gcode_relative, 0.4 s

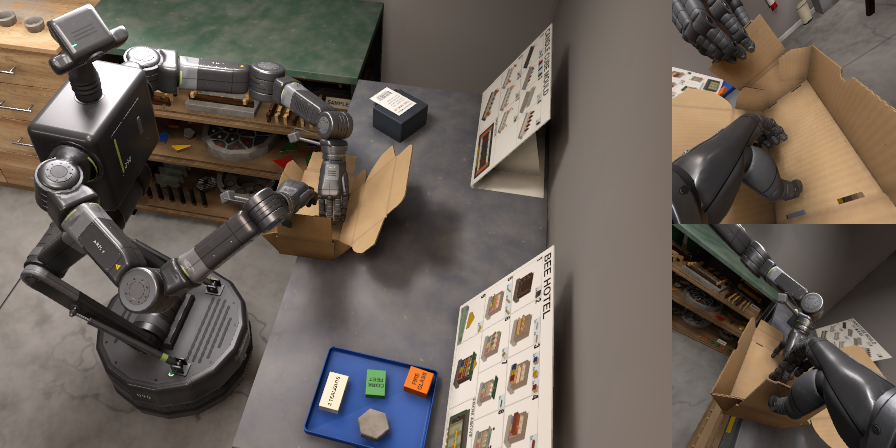R 523 -97 140, 3 24 -97, 11 96 25, 45, tips 15 16 125, 21 76 126, 4 77 125, -12 77 122, -28 79 109. L 570 37 17, 1 -1 -100, -15 99 -1, 65, tips 15 -5 124, 21 -84 125, 4 -85 125, -12 -87 122, -27 -89 109. Base. Camera 872 -1065 1250, -16 64 -75, 97 23 -2

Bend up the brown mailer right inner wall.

T1 G91 G1 X4.9 Y15.3 Z34.0 A-8.4 B1.2 C0.2 S41.7
T1 M100 (thumb) 0.1 1.1 -0.4
T2 G91 G1 X0.4 Y0.5 Z-0.2 A0.0 B0.0 C0.0 S61.8
